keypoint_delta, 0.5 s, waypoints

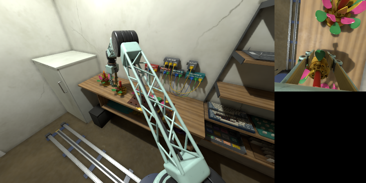R -273 587 940, -4 100 1, 49 1 87, 56. Base. Head -20 37. Camera 682, 0 60 80, 100 0 0

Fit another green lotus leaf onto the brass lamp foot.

R516431491496500501502501497 B500500500
